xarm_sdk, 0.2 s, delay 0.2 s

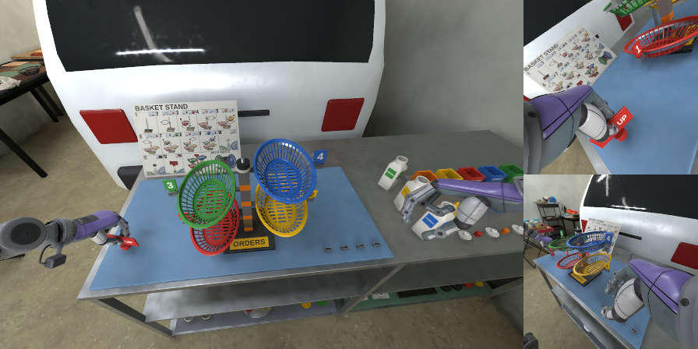R 310 -332 1054, -17 47 -87, 94 34 1, 23, tips 15 28 125, 24 66 125, 6 66 125, -10 40 66. L 468 370 851, 5 -3 -100, -86 50 -6, 0, tips 17 -40 123, 22 -56 125, 6 -52 124, -10 -41 60. Base. Head -6 44. Camera 136 -9 1386, 72 -8 -69, -11 -99 0
right.set_servo_cartesian([310.1, -331.5, 1054.4, 179.6, -29.9, 110.1])
right.set_gripper_position(208)
right.move_thumb(15.2, 27.5, 124.5)
right.move_index(24.1, 65.9, 125.1)
right.move_middle(6.1, 66.1, 125.3)
right.move_ring(-9.9, 40.3, 65.6)
left.set_servo_cartesian([467.7, 369.7, 851.3, -176.5, 0.0, -120.1])
left.set_gripper_position(0)
left.move_thumb(16.8, -40.5, 123.4)
left.move_index(21.8, -55.8, 125.3)
left.move_middle(5.6, -51.7, 124.4)
left.move_ring(-10.1, -40.7, 59.6)
base.move(0.0, 0.0, 0.0)
head.move(-6.2, 43.6)

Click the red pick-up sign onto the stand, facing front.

right.set_servo_cartesian([310.0, -331.6, 1054.4, 179.6, -29.9, 110.1])
right.set_gripper_position(209)
right.move_thumb(15.2, 26.9, 124.3)
right.move_middle(6.1, 65.4, 125.3)
right.move_ring(-9.9, 40.3, 65.7)
left.set_servo_cartesian([467.5, 370.0, 874.6, -176.5, -0.1, -120.1])
left.set_gripper_position(5)
left.move_thumb(19.3, -73.9, 105.2)
left.move_index(19.8, -36.7, 116.0)
left.move_middle(4.1, -35.2, 115.0)
left.move_ring(-10.1, -41.7, 56.6)
base.move(0.0, -0.1, 0.0)
head.move(-6.3, 43.5)
